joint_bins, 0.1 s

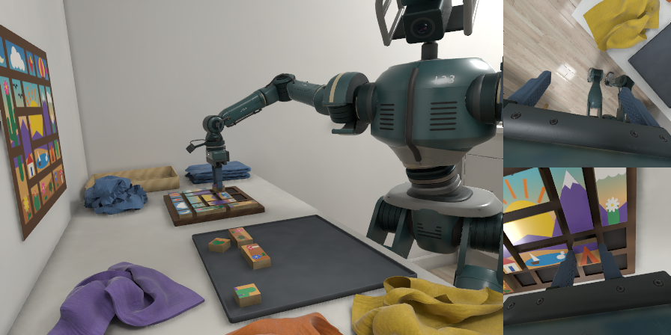R joints 59 117 -84 96 -78 68 7, 197 -638 52, 0 0 -100, -48 -88 0, 36. L joints 135 58 -110 106 -62 102 -133, 393 282 295, 0 0 -100, 0 -100 0, 110. Torso joints 331. Base. Camera 1042 314 338, -72 -67 -18, -67 74 -6

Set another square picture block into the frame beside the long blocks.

129 128 127 128 127 128 128 72 128 128 128 128 128 128 128 255 128 128 128 128
